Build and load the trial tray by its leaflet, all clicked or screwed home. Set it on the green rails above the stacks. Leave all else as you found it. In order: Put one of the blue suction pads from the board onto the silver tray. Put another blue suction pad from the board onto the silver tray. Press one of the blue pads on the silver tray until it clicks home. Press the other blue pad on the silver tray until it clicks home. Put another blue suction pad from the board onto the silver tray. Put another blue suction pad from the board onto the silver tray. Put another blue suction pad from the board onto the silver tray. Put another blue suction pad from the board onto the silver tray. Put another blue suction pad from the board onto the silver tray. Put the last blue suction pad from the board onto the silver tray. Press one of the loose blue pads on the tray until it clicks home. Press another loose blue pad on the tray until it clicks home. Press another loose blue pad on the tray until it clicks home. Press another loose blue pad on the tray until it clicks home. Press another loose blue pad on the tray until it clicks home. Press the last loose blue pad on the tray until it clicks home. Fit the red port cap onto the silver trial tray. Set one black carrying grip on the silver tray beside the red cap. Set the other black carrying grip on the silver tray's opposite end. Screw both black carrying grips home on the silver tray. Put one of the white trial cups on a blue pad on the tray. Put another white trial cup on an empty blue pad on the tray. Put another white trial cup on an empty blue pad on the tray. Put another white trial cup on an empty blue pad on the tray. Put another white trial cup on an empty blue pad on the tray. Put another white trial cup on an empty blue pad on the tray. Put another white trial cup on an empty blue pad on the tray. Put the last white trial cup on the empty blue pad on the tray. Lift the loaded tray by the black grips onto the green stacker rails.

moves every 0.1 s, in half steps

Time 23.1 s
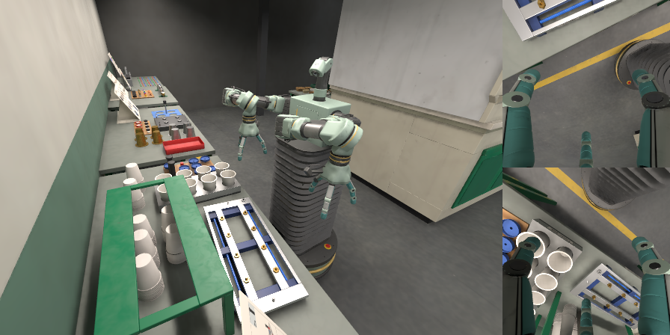C530 R500620507500600500554500416142t500418647i571541647m429541647e476570572 L570618408500600500446500584142t500582647i571459647m429459647e539574469

R501498502 L501496502
R501492502 L501492502
R501478502e502484499 L503478503e500484500
R501460504e500466500 L501460504e500466500
R501440504e500448500 L501440504e500446500
R501432504e500440500 L501432504e500438500
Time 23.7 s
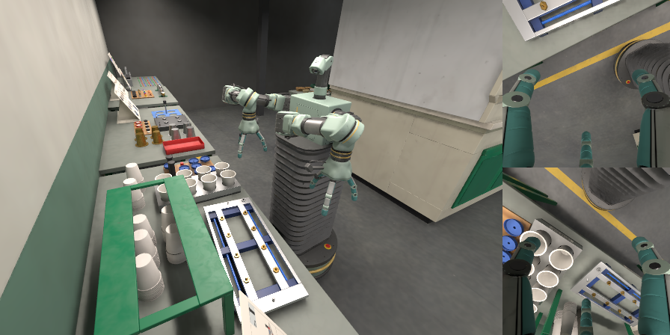C530 R500615507500600500554500416142t500418647i571541647m429541647e476566572 L570613408500600500446500584142t500582647i571459647m429459647e539569469

R503432503e502438499 L501432502e500438500
R501438502e500442497 L501438502e500444500
R501452502e499450498 L501450502e499452498
R501470502 L501468502
hold
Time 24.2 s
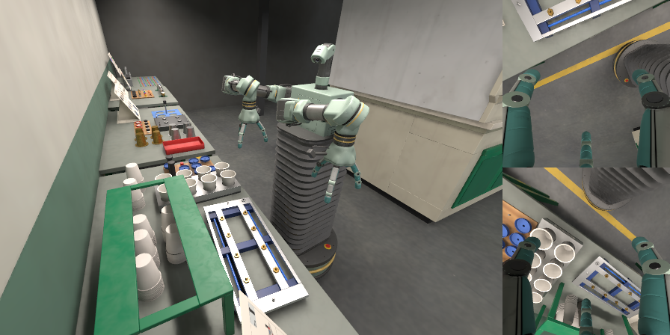C530 R500604507500600500554500416142t500418647i571541647m429541647e476554572 L570602408500600500446500584142t500582647i571459647m429459647e539558469

hold
hold
hold
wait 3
L503496503
L504496502499500498500
